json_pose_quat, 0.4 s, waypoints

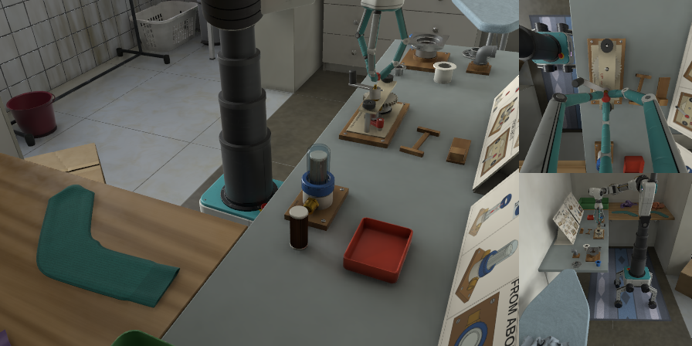R 435 -147 951, 0 0 -100, 87 -49 0, 11, tips 0 -11 198, 11 6 199, -11 8 198. Base. Camera 694 -1132 1377, -41 72 -56, 88 47 -5
{"arm": {"position": [0.435, -0.147, 0.951], "rotation": [0.000, 0.862, 0.507, 0.000], "gripper": 0.011, "thumb": [0.000, -0.011, 0.198], "index": [0.011, 0.006, 0.199], "middle": [-0.011, 0.008, 0.198]}, "base": [0.000, 0.000, 0.000]}

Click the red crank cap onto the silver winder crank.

{"arm": {"position": [0.434, -0.147, 0.950], "rotation": [-0.001, 0.674, 0.738, 0.000], "gripper": 0.015, "thumb": [0.000, 0.007, 0.191], "index": [-0.016, -0.008, 0.186], "middle": [0.014, -0.008, 0.186]}}
